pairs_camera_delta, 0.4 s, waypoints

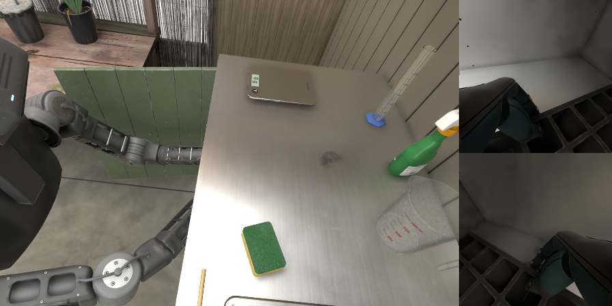R 94 251 951, 54 20 82, 26 88 -39, 4, tips 16 34 125, 22 55 126, 4 51 123, -12 49 122. L 108 82 1076, 51 74 44, -27 63 -73, 3, tips 15 -37 125, 20 -56 125, 4 -54 125, -12 -51 122. Base. Camera 1479, 9 -59 -80

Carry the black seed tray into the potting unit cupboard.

R: position x=+3 y=+15 z=+19 rotation rx=-0.1 ry=+0.2 rz=-0.3 grip=-4 thumb thumb_x=-1 thumb_y=+13 thumb_z=-4 index index_x=-2 index_y=-13 index_z=-6 middle middle_x=+0 middle_y=+0 middle_z=+0 ring ring_x=+0 ring_y=+0 ring_z=+0 | L: position x=+2 y=+15 z=+20 rotation rx=+0.0 ry=+0.2 rz=-0.2 grip=-3 thumb thumb_x=+1 thumb_y=-13 thumb_z=-4 index index_x=+0 index_y=+9 index_z=-3 middle middle_x=+0 middle_y=+4 middle_z=-2 ring ring_x=+0 ring_y=+1 ring_z=+0 | base forward=+0 left=+0 turn_left=+0.0
